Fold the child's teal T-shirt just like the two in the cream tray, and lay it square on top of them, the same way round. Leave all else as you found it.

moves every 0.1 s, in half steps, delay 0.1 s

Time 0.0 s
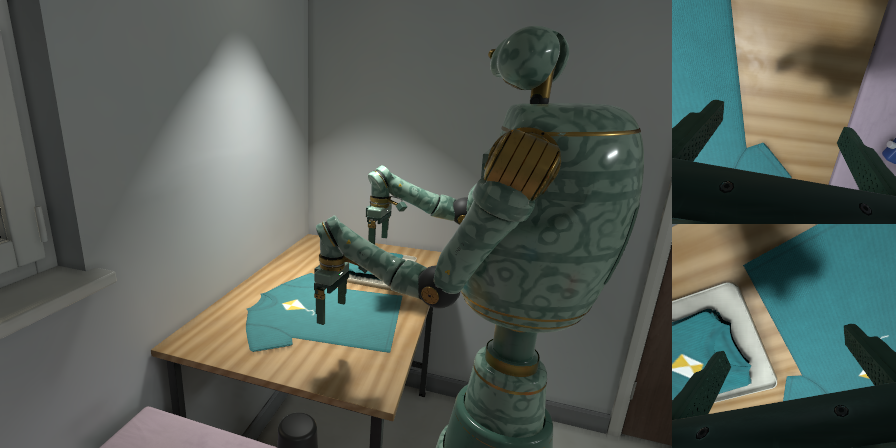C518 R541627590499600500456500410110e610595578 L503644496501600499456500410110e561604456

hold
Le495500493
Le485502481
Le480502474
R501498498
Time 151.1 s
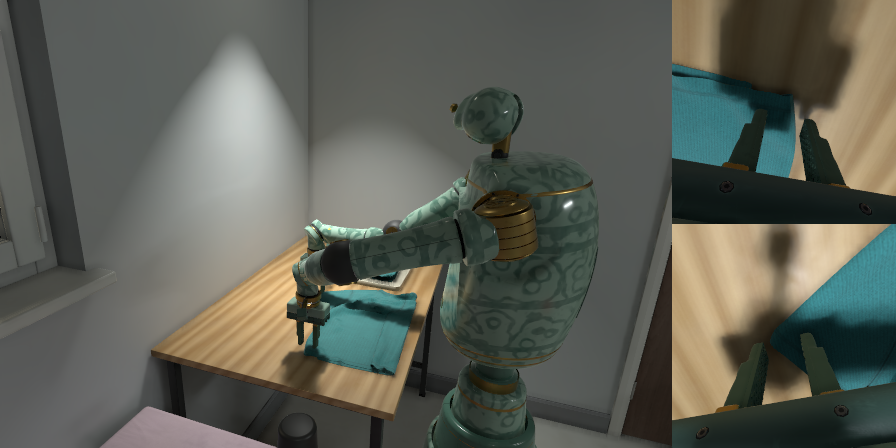C518 R488676595500600500594500465033e553611564 L487676507500600500406500535033e509587446

R500514500 L501516498
R500508500 L503510499
hold
hold
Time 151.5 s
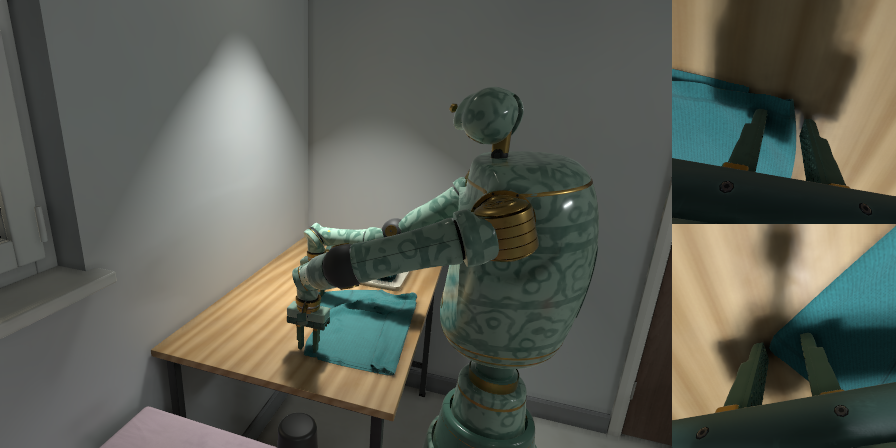C518 R488678595500600499594500465033e553610565 L487679506500600500406500534033e510589447

hold
R500500500 L500500500
L500502500
R502500501
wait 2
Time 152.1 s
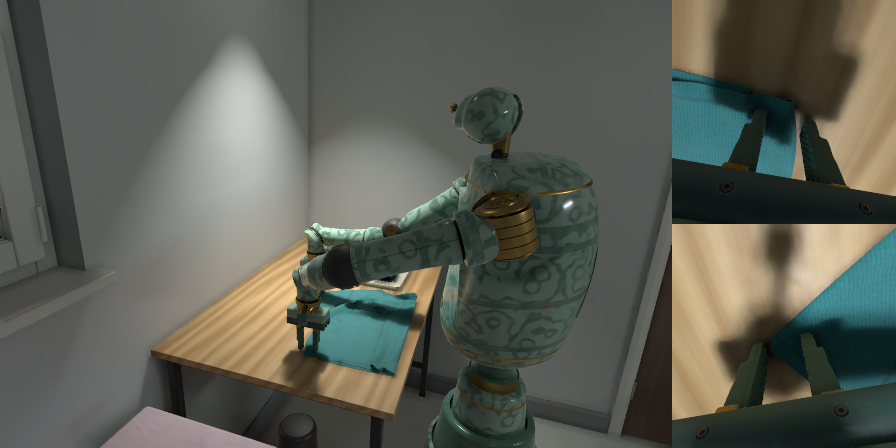C518 R488679595500600500594500465033e553610565 L487679506500600500406500534033e510589448

hold
R500500500 L500500500
R500502500 L500502500
hold
hold
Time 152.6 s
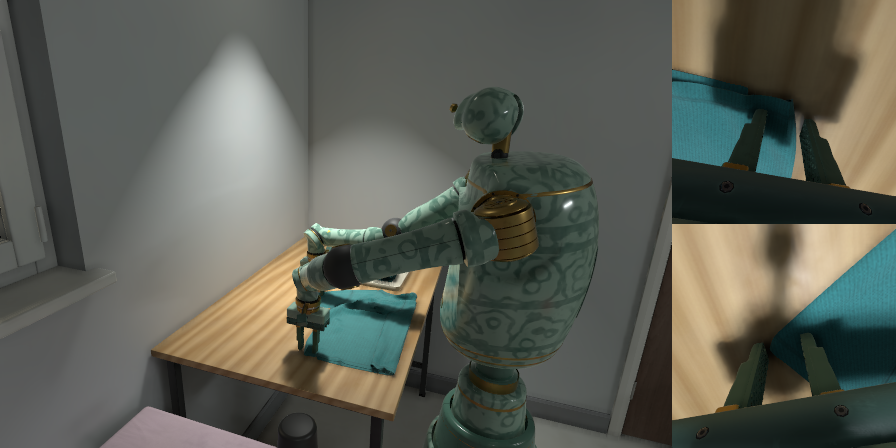C518 R488679596500600500594500465033e553610565 L487679507500600500406500535033e510590448

hold
R501502498
L501502498
R501502498
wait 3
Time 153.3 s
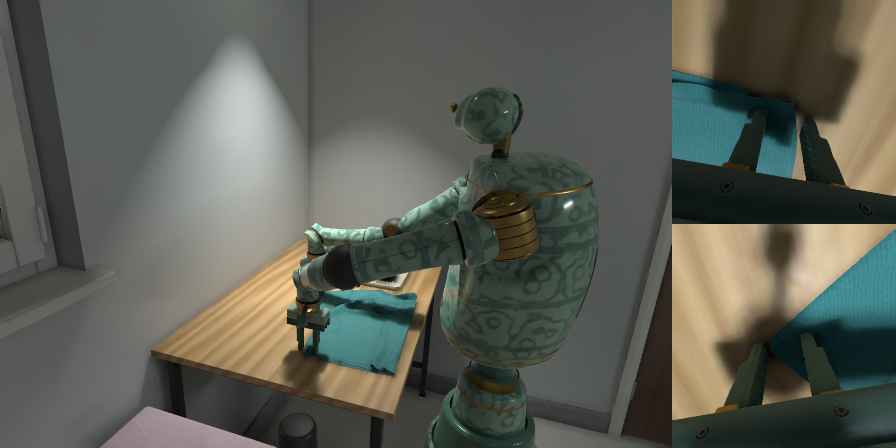C518 R488679595500600500594500465033e553609566 L487680506500600500406500534033e510590448

R500504500 L500502500
hold
L502502501
L502502501500500500497
hold
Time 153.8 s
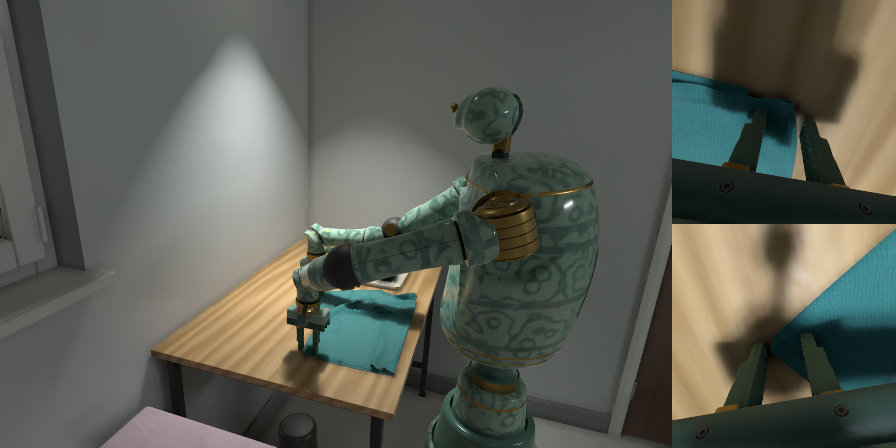C518 R488679596500600500594500465033e552609566 L487680506500600500406500534033e510590448

R503506499502500501500 L500502500
hold
hold
hold
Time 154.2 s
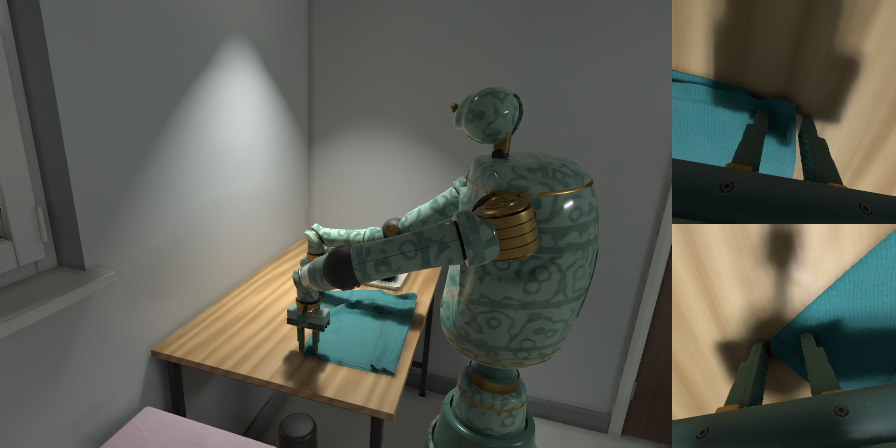C518 R488679595500600500594500465033e553609565 L487680506500600500406500534030e510590448

R503504499500500500494 L503502499500500500496
R504504497500500500490 L503502499500500500490
R505504498 L504502497
R506506496500500500494 L504502497500500500497
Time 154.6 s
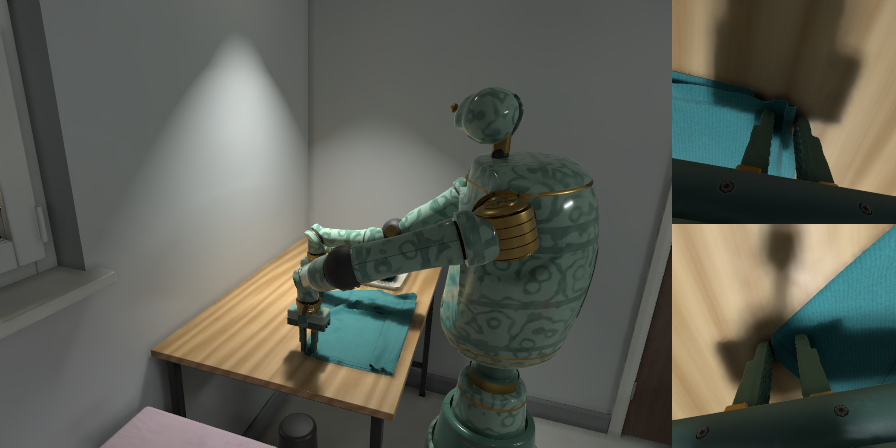C518 R489679595500600500594500465023e553610565 L488680506501600500406501534020e510590448

R506506496 L505502498
R506506496500500500496 L505502498499502502495
R508506497 L505502498
R508506497500500500496 L505502498500500500497
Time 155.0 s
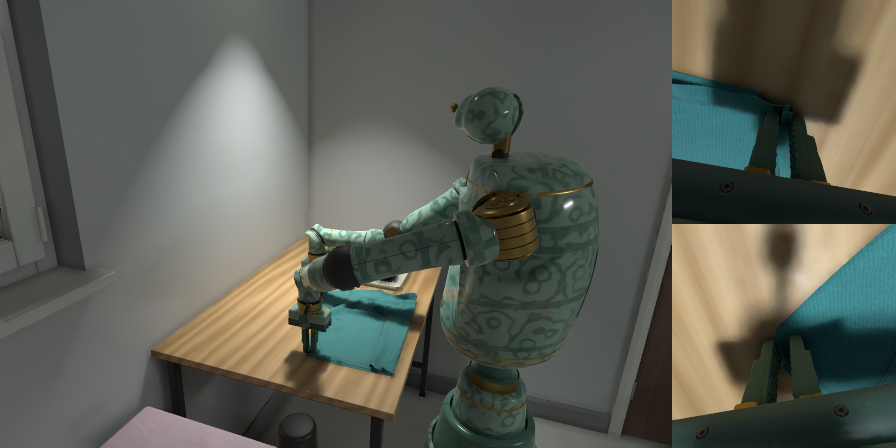C518 R489679595500600500594500465013e554611564 L488680506501600500406501534012e510590447

R508506497 L505502498
R507506499500500500497 L505502498500500500497
R508506497 L506502496
R508506497
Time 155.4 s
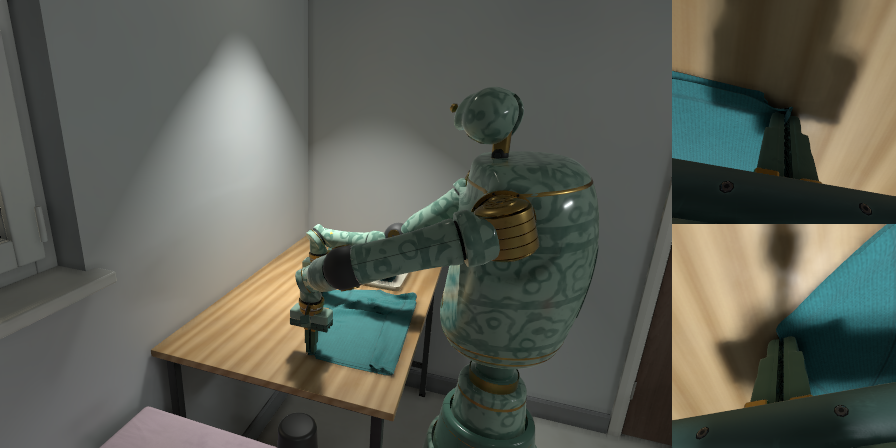C518 R490679595500600500594501465002e555613563 L490680506500600500406500535003e510590446

R508506497 L504502497
R508506497 L505502498
hold
hold
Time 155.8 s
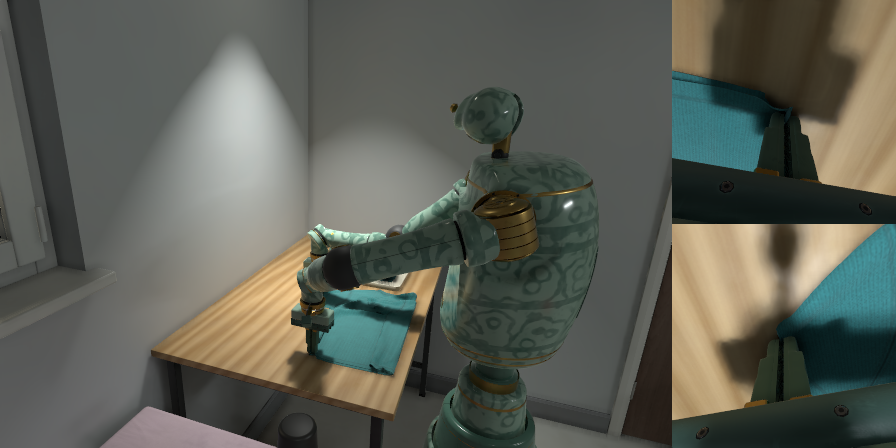C518 R491679594499600500594501465002e556614562 L490680505500600500406500535003e510589446

hold
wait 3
Re505504507
hold
Re510506516
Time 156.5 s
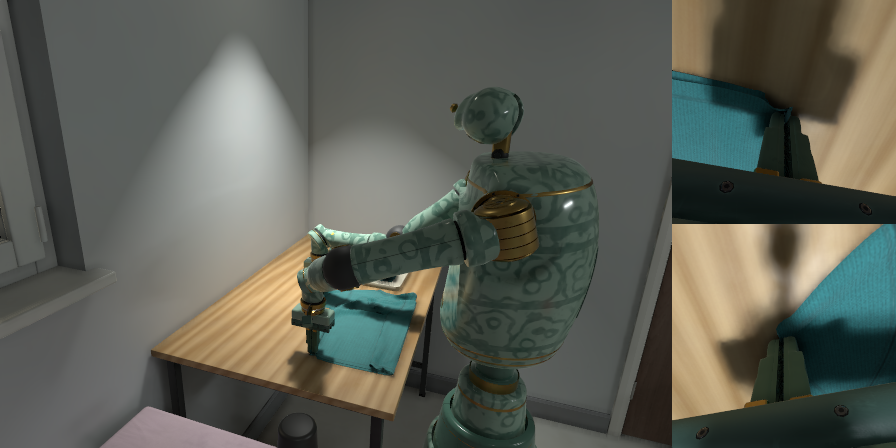C518 R491679594499600501594501465002e556615562 L491680505500600500406500535003e510589446

R505502498 L503502499
R505496498 L503500499
R505488498 L502498496
R506476496 L502494496
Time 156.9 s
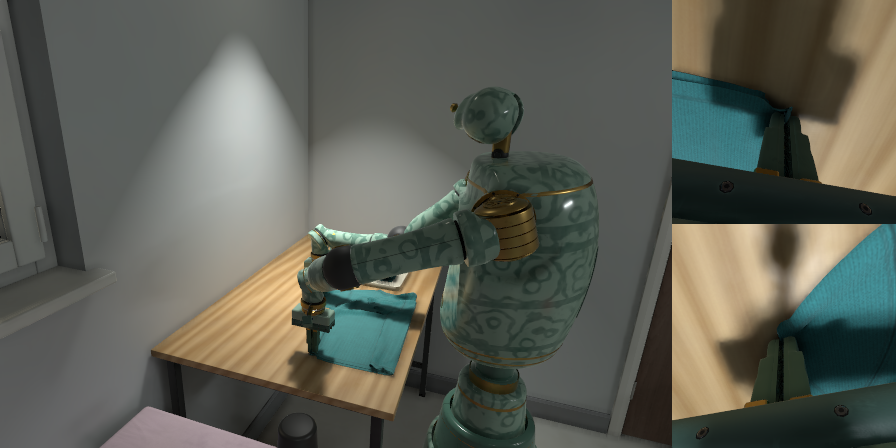C518 R492679594500600500594500465002e558616564 L491680505500600500406500535003e510589446

R509466496 L504490497
R511456497 L504486497
R513452496 L505486496502500501500e493482492
R516450495 L505486496503500504500
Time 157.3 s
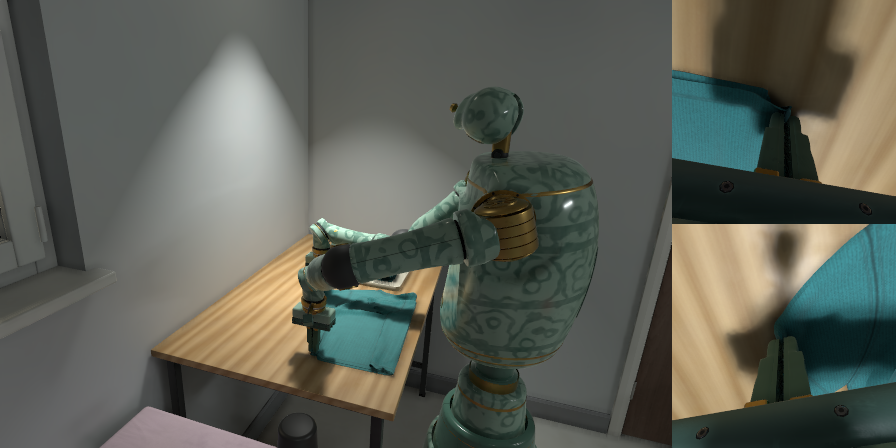C518 R493672594500600500594501465002e560618563 L491678505500600500406500535003e509588444

R518450491501500503500 L505486494502500505500
R521454490 L506486496502500505500
R522454491501500503500 L507486495502500505500
R524456492501500503500 L505486494502500505500
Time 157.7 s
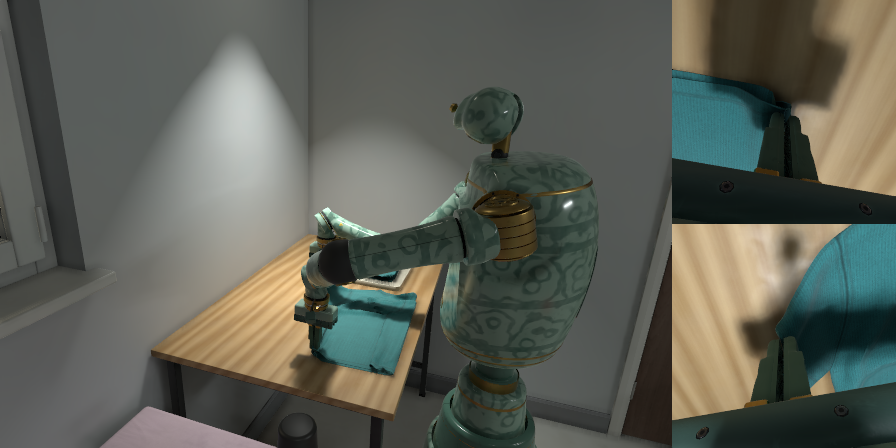C518 R496663592498600501594502465002e563622562 L492676504497600501406497535003e508585442

R528458490501500503500 L505488494504500506500
R532460490501500503500 L509488496504500506500
R535462489500500504500e540516550 L510488494503500508500
R533464488502500505500e550508586 L510490494503500508500
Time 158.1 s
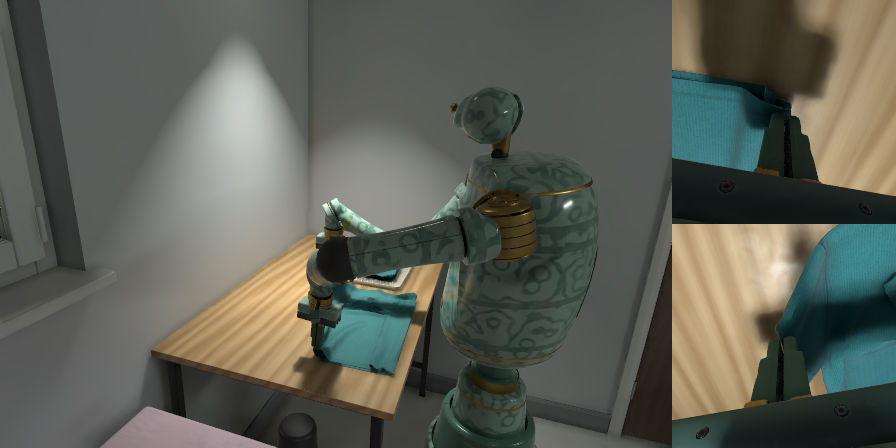C518 R503653590495600502594505465002e569625565 L493673503492600503407492535003e507582439

R539470486e558494611 L512490495503500508500
R543476486499500502500e554486600 L512492495502500505500
R546476485499500502500e547484578 L512492495502500505500
R545478483499500502500e542488558 L512492495503500508500
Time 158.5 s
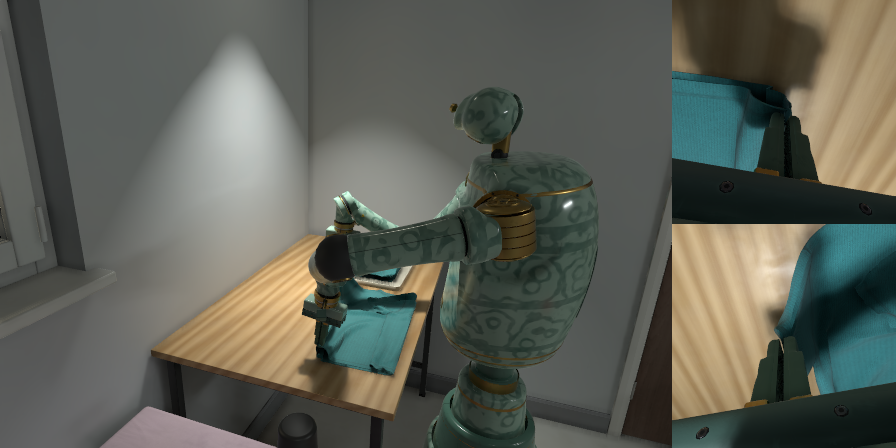C518 R510647587492600504593509465002e579625584 L495671502487599505407486535003e506580437

R545482483501500503500e542490546 L512492495503500508500
R547486484500500504500e540494536 L513494496503500508500
R548490484e541498530 L513496496504500506500
R548492484501500503500e540498523 L514498494504500506500
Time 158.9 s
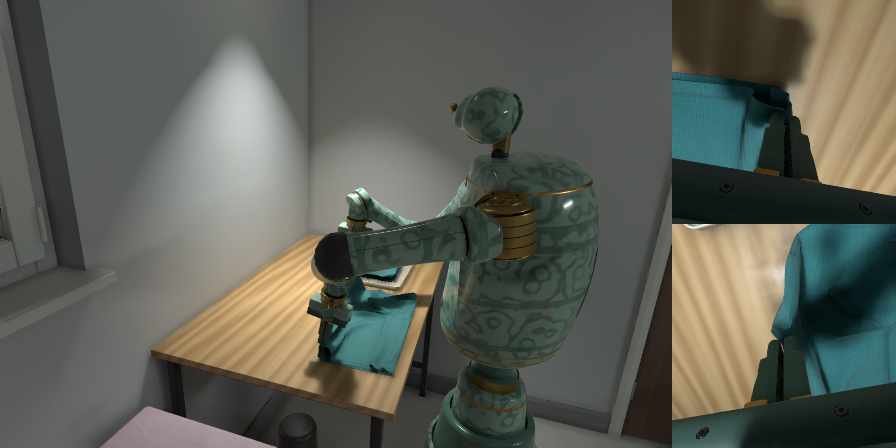C518 R519643583489599504593512466002e588624594 L498669501481598507408480534003e506579435

R547492484501500503500e540498518 L514498494503500508500
R547496484501500503500e539500516 L514498494503500508500
R548500484501500503500e541504512 L513498496504500506500
R547504484501500503500 L513500496502500505500
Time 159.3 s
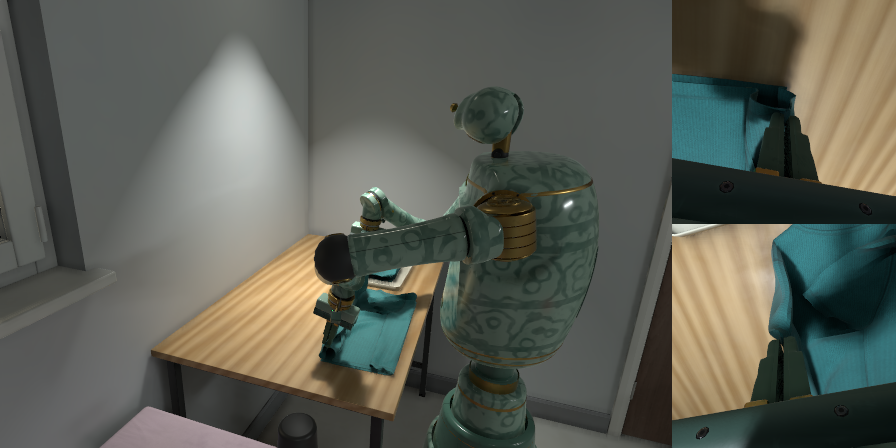C518 R529642580487599505593514466002e597624598 L501669500476597509409475534003e506579433

R548508482501500503500 L514502494502500505500
R548512482501500503500 L513502493502500505500
R545516483 L512502495502500505500
R544520484 L512504495
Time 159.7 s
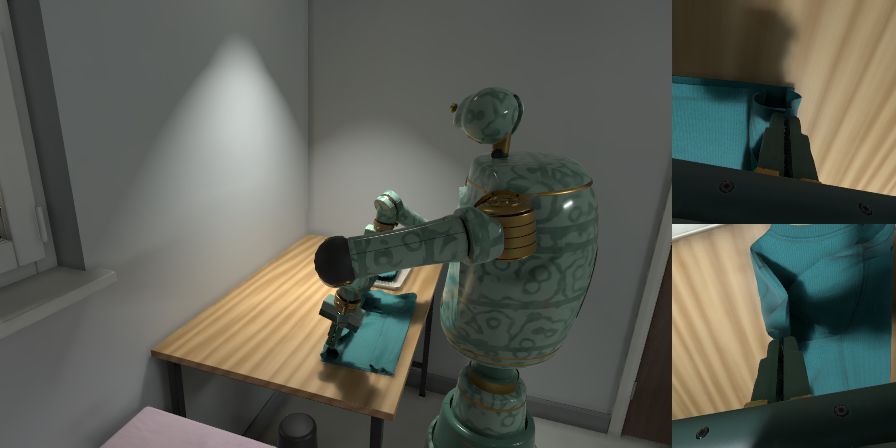C518 R539644576484599506593517466002e606626597 L503669499472596510410471533003e506580432

R542524483500500500500 L513504496
R541526485 L512506495
R540530484 L511506497
R539532486 L511506497
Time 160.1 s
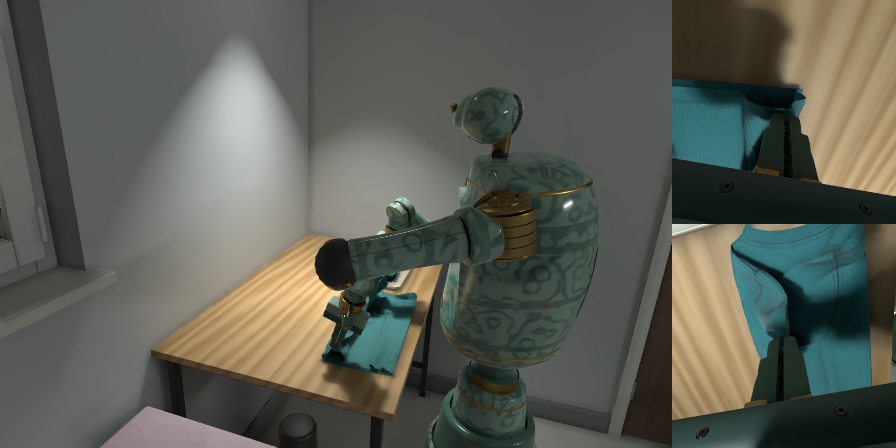C518 R548648573484598506592517466002e616630592 L506670498471595511411469533003e507581431

R533534488e551514461 L510506498
R528530490e543514459 L508506497
R520526492e534514457 L506506496
R514520494
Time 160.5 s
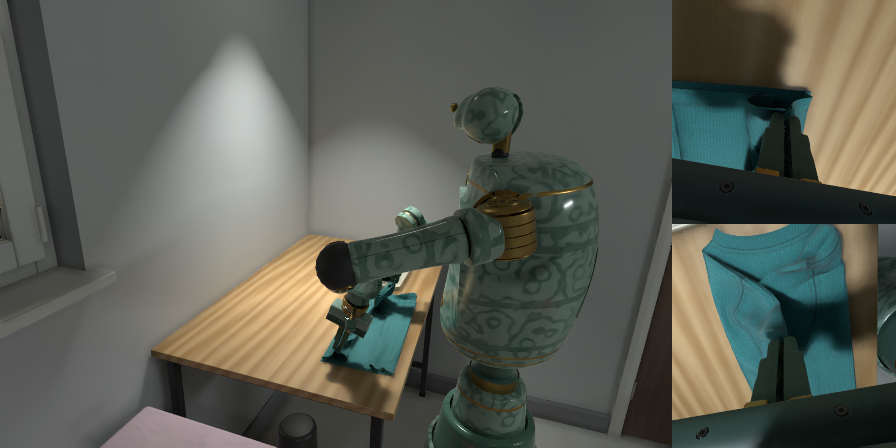C518 R555655571484599506592517466002e627634583 L507672497471595511411469533003e507583431

R508514497 L503502499
R505506498
hold
hold
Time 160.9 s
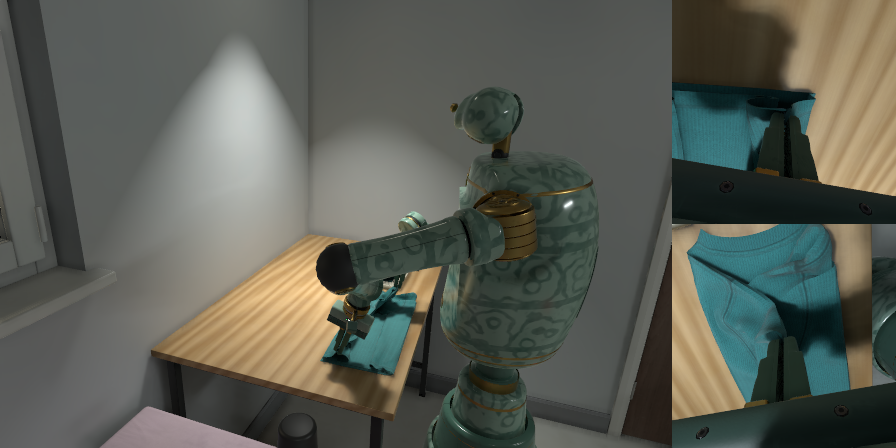C518 R557659570484599506592517466002e631635578 L508672497471595511411469533003e507583431

hold
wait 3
R503504499 L501500498
R505508498 L504502497
R508514497
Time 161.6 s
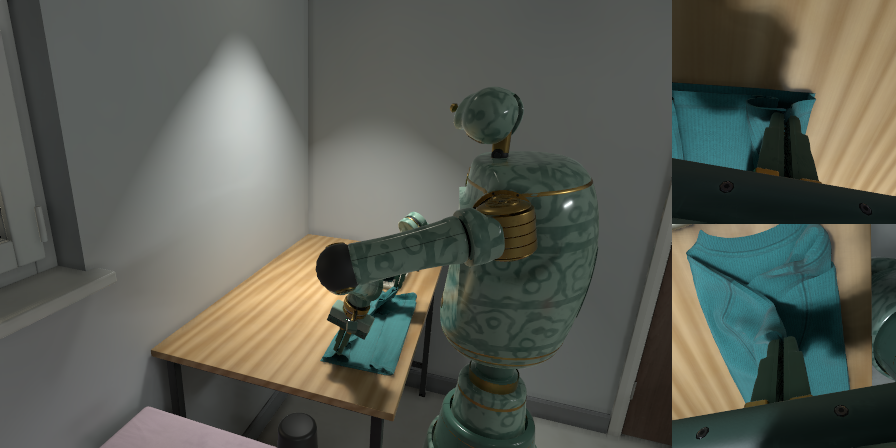C518 R557659570484599506592517466002e631635578 L508673497471595511411469533003e507583431

R510516498 L505504498
R512522499 L508504497
R514526498 L509506496
R514528498 L509506496
